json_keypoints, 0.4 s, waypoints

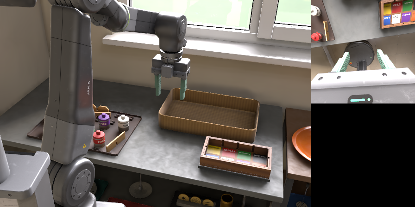R 451 -227 301, -1 0 -100, -24 -97 0, 70. Base. Camera -540 -289 858, 85 9 -51, 11 -99 0
{"arm": {"points": [451.9, -227.3, 420.7, 461.8, -183.7, 300.6, 440.0, -271.2, 300.9]}, "base": [0.0, 0.0, 0.000]}

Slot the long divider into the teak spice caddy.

{"arm": {"points": [539.3, -112.3, 376.3, 552.6, -94.2, 256.4, 525.8, -129.1, 256.2]}, "base": [0.0, -0.1, 0.000]}
